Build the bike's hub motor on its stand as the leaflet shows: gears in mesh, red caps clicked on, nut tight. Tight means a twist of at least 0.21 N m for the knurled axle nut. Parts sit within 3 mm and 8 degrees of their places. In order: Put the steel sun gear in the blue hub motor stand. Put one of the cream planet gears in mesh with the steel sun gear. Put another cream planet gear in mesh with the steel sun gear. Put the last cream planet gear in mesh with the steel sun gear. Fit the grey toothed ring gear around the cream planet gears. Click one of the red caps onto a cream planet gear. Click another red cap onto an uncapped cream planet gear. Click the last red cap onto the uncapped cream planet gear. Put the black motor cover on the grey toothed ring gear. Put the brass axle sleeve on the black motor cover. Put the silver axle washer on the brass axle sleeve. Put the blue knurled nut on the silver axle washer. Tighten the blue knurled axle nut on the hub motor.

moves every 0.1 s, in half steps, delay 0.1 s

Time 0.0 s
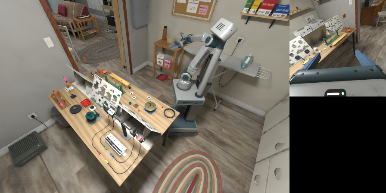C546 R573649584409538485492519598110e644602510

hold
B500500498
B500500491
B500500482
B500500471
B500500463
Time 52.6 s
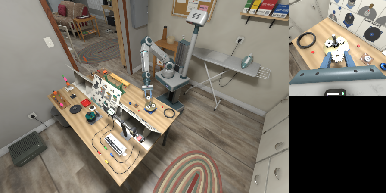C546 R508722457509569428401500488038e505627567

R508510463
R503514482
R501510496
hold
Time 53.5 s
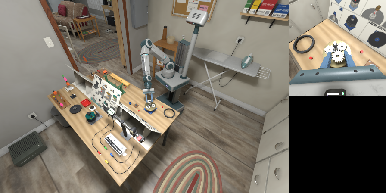C546 R510725448509569428401499487038e505628558

R499510502
R500510500
R500512500
R500512500
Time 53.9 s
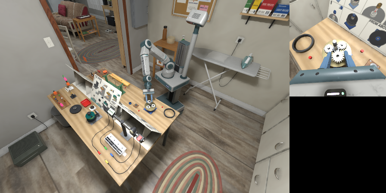C546 R510727448509569428401499487038e504630558

R500500500
hold
hold
hold
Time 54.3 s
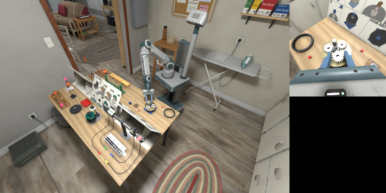C546 R510728448509569428401499487038e503630558

hold
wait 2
R500504500
R500508500
R500512500
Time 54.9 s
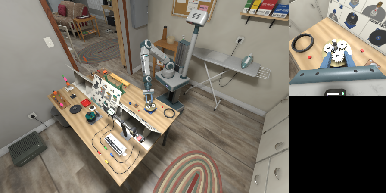C546 R510728448508569428401499487038e503630558

R500510500
R500510500
R500510500
R500510500
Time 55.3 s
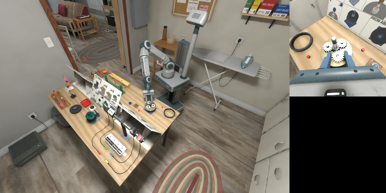C546 R510730448509569428401499487038e502632557

R500510500
R500510500
R500510500
R500510500
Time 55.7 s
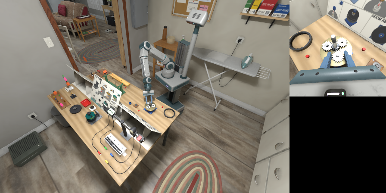C546 R510732448509569428401499487038e501633556

R500500500
hold
hold
hold
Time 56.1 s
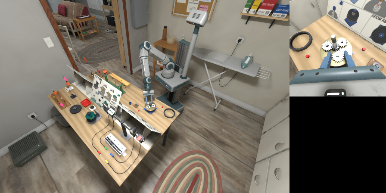C546 R510732448509569428401499487038e501633556

hold
hold
R500500500500500500514
R500500500500500500507
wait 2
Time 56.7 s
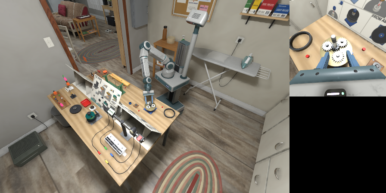C546 R510732448509569428401499487047e501633556

R499494504
R500476513
R504452518500502500500
R516430515500506500500
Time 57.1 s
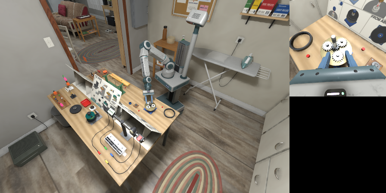C546 R510730449509569428401499487045e502631558

R534424501500512500500
R561432484498518499500
R580450468498522499500
R593474461498522499500
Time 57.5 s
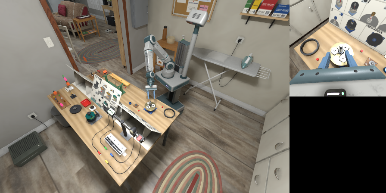C546 R517715450503569427400500496045e516618560

R596502461497522500485
R591532464497524500500
R579558470500524500500e545512403
R561580477500522500500e514538397
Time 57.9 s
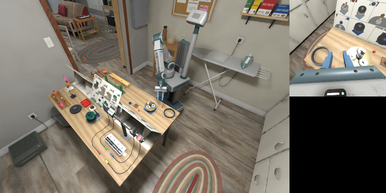C546 R537714441490567426401500513030e534611544

R542586485499520502500
R527570491498516499500
R516544495498510499500
R507520498
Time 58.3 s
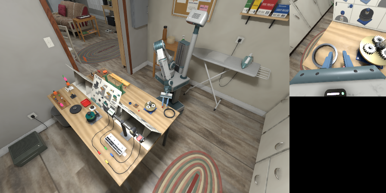C546 R547731437479567428404500528030e534620525

R500506500500502500500
R502500501
hold
R499504494
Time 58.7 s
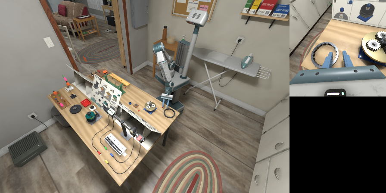C546 R547733437478566428405500530030e533622522

R497518485500502500500
R496532476500504500500
R495536474
R497534478500502500500
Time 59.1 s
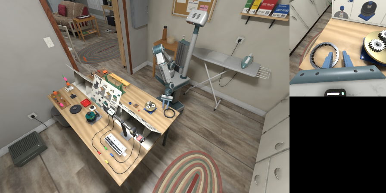C546 R547737434477566429405500531030e532626518

R497528485
R496522492
hold
R500504500
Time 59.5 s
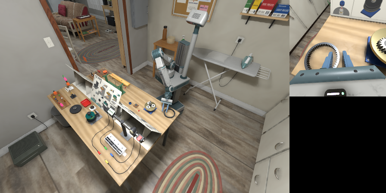C546 R546743431476566429405500532030e530632513

R502500501
R502500501500500500470
hold
hold
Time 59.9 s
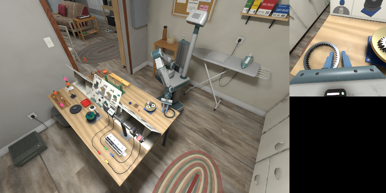C546 R546744431476566429405500532011e529633512

hold
R500500500500500500500
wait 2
R500480500
R499458502
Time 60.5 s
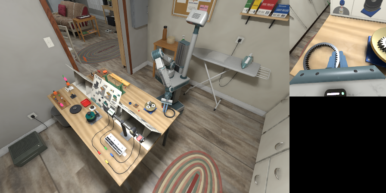C546 R546744431475566429405499532010e530633512

R496432502
R488416503498498499500
R478406506500494500500
R468402508500492500500
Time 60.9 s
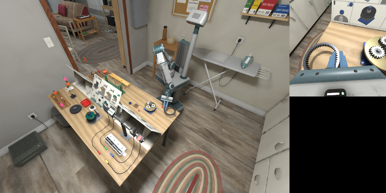C546 R545731431476566429405500532010e534623521

R457406510498492499500
R445416513498492499500
R425438518500492500500
R410458521500492500500
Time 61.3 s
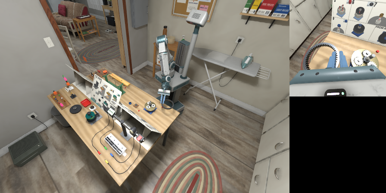C546 R536712433481566428403500526010e541610537

R402480523498492499500
R400494524497492500500
R400506524497492500500
R404514522498492499500
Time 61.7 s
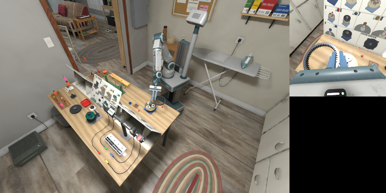C546 R516707438485566427402499519010e532610548

R424532520
R449548514498496499500
R476558504
R492560501
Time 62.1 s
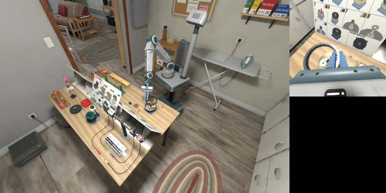C546 R500713442489566426401500515010e516619554

R500554500
R502542501
R500522503
hold
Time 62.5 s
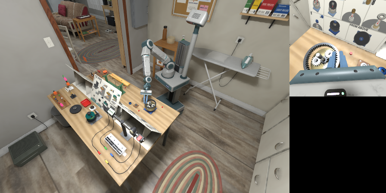C546 R499724442489566426401500514010e506628552

R502498501
hold
R500500500
R500502500
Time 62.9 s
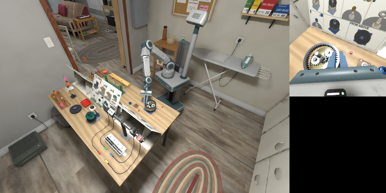C546 R499726443489566426401500514010e506629552

R501506498500502500500
R501508498
R501510498
R500510500
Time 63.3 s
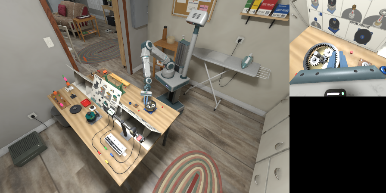C546 R499728442488566426401499515010e505629551

R499508502
R500498500
hold
hold
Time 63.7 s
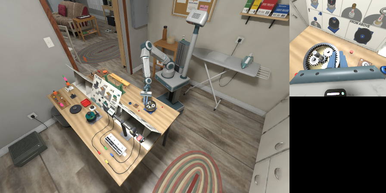C546 R499728442488566426401500515010e505630551

hold
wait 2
R500498503
R500496503500496497500
R502494501498494499500
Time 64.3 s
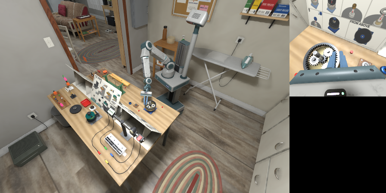C546 R499728442489566426401499515010e505630551

R500494500498494499500
hold
hold
hold
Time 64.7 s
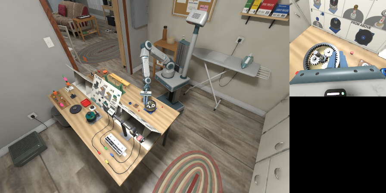C546 R499728442492566425401500511010e504631552

R502502501
R501506498
R501508498
R500508500
R500498500
